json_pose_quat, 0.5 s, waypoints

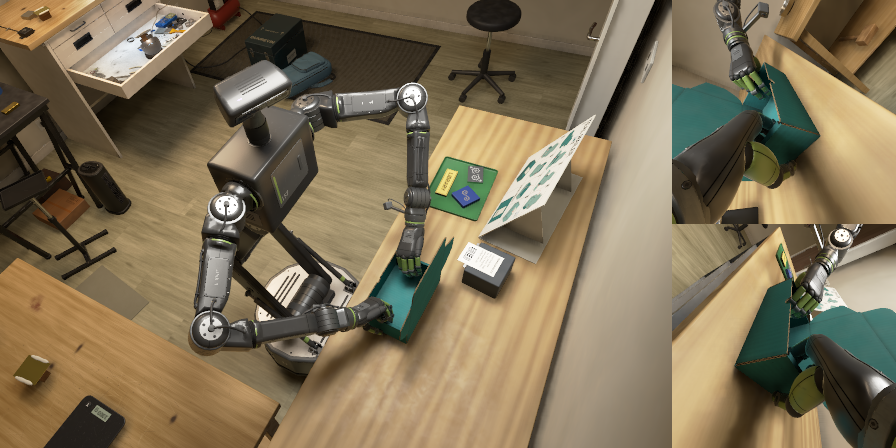R 480 -191 892, 52 10 -85, 14 97 20, 24, tips 11 19 123, 25 56 125, 6 61 126, -10 43 57, -22 40 52. L 478 22 884, 33 -12 -94, 6 99 -11, 26, tips 15 -28 123, 20 -68 124, 5 -68 124, -12 -68 121, -28 -72 110. Base. Camera 751 -705 2138, -36 49 -79, 87 47 -11
{"right": {"position": [0.480, -0.191, 0.892], "rotation": [0.264, 0.097, 0.956, 0.078], "gripper": 0.024, "thumb": [0.011, 0.019, 0.123], "index": [0.025, 0.056, 0.125], "middle": [0.006, 0.061, 0.126], "ring": [-0.010, 0.043, 0.057], "little": [-0.022, 0.040, 0.052]}, "left": {"position": [0.478, 0.022, 0.884], "rotation": [0.168, 0.020, 0.984, -0.059], "gripper": 0.026, "thumb": [0.015, -0.028, 0.123], "index": [0.020, -0.068, 0.124], "middle": [0.005, -0.068, 0.124], "ring": [-0.012, -0.068, 0.121], "little": [-0.028, -0.072, 0.110]}, "base": [0.000, 0.000, 0.000]}

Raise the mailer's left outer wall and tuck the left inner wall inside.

{"right": {"position": [0.480, -0.191, 0.890], "rotation": [0.262, 0.100, 0.957, 0.080], "gripper": 0.042, "thumb": [0.015, 0.018, 0.124], "index": [0.024, 0.075, 0.126], "middle": [0.006, 0.076, 0.126], "ring": [-0.010, 0.040, 0.070], "little": [-0.021, 0.039, 0.060]}, "left": {"position": [0.477, 0.022, 0.883], "rotation": [0.167, 0.020, 0.984, -0.062], "gripper": 0.041, "thumb": [0.015, -0.017, 0.124], "index": [0.020, -0.074, 0.125], "middle": [0.004, -0.075, 0.125], "ring": [-0.012, -0.075, 0.122], "little": [-0.028, -0.078, 0.109]}, "base": [0.000, -0.001, -0.001]}
